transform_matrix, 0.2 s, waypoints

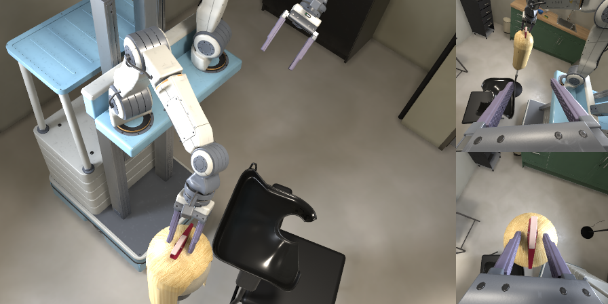R 701 -419 1318, 12 -47 -88, -97 -26 0, 46. L 578 89 1501, 2 -78 -62, -90 -29 34, 80. Camera 971 -756 2377, -28 48 -83, 76 64 12
right matrix: 0.225 -0.967 0.123 0.701 -0.846 -0.256 -0.468 -0.419 0.484 0.001 -0.875 1.318; gripper: 0.046
left matrix: 0.443 -0.896 0.017 0.578 -0.553 -0.288 -0.782 0.089 0.705 0.337 -0.624 1.501; gripper: 0.080

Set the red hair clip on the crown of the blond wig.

right matrix: 0.225 -0.967 0.123 0.699 -0.846 -0.257 -0.468 -0.412 0.484 0.001 -0.875 1.332
left matrix: 0.443 -0.896 0.017 0.577 -0.553 -0.288 -0.782 0.089 0.705 0.337 -0.624 1.501
